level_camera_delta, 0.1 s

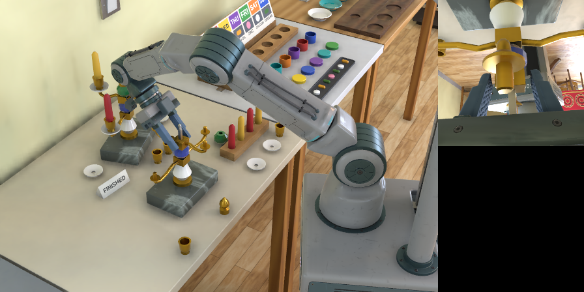R -106 980 1329, 56 75 -35, 53 0 85, 46. Base. Camera 1153, 0 60 80, 100 1 0

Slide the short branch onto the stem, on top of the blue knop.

R500500500500500500500 B500500500
